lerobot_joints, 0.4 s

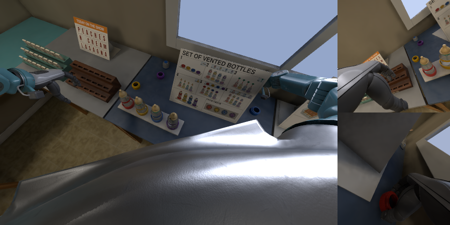R joints 39 63 -73 44 152 -36 -108, 423 -575 19, 13 -16 -98, 79 61 0, 50, tips 15 10 125, 21 75 126, 4 75 126. L joints 76 74 -82 118 63 -52 32, 458 299 254, -1 0 -100, -94 34 1, 68, tips 15 -5 125, 22 -88 126, 4 -88 125. Torso joints 411. Base. Camera 96 -15 645, 41 -10 -91, -25 -97 0
{"right_j1.pos": 38.7, "right_j2.pos": 63.0, "right_j3.pos": -72.6, "right_j4.pos": 43.6, "right_j5.pos": 152.3, "right_j6.pos": -36.1, "right_j7.pos": -108.4, "right_grip.pos": 52, "right_thumb_x.pos": 14.9, "right_thumb_y.pos": 9.9, "right_thumb_z.pos": 124.8, "right_index_x.pos": 21.2, "right_index_y.pos": 74.6, "right_index_z.pos": 125.8, "right_middle_x.pos": 4.2, "right_middle_y.pos": 74.7, "right_middle_z.pos": 125.5, "left_j1.pos": 75.8, "left_j2.pos": 73.6, "left_j3.pos": -82.1, "left_j4.pos": 118.1, "left_j5.pos": 62.9, "left_j6.pos": -51.8, "left_j7.pos": 31.9, "left_grip.pos": 71, "left_thumb_x.pos": 15.2, "left_thumb_y.pos": -5.0, "left_thumb_z.pos": 124.9, "left_index_x.pos": 21.5, "left_index_y.pos": -88.2, "left_index_z.pos": 125.8, "left_middle_x.pos": 4.3, "left_middle_y.pos": -88.4, "left_middle_z.pos": 125.4, "t1.pos": 410.8, "forward.pos": 0.0, "left.pos": 0.0, "turn_left.pos": 0.0}

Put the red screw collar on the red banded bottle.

{"right_j1.pos": 38.8, "right_j2.pos": 63.7, "right_j3.pos": -72.7, "right_j4.pos": 44.7, "right_j5.pos": 152.1, "right_j6.pos": -35.8, "right_j7.pos": -107.8, "right_grip.pos": 34, "right_thumb_x.pos": 16.0, "right_thumb_y.pos": 30.9, "right_thumb_z.pos": 122.3, "right_index_x.pos": 20.3, "right_index_y.pos": 63.6, "right_index_z.pos": 123.3, "right_middle_x.pos": 4.2, "right_middle_y.pos": 67.7, "right_middle_z.pos": 123.9, "left_j1.pos": 75.8, "left_j2.pos": 73.6, "left_j3.pos": -82.1, "left_j4.pos": 118.1, "left_j5.pos": 62.9, "left_j6.pos": -51.8, "left_j7.pos": 31.9, "left_grip.pos": 71, "left_thumb_x.pos": 15.3, "left_thumb_y.pos": -5.1, "left_thumb_z.pos": 124.9, "left_index_x.pos": 21.2, "left_index_y.pos": -87.7, "left_index_z.pos": 125.8, "left_middle_x.pos": 4.3, "left_middle_y.pos": -89.1, "left_middle_z.pos": 125.4, "t1.pos": 410.8, "forward.pos": -0.2, "left.pos": 0.2, "turn_left.pos": 0.0}
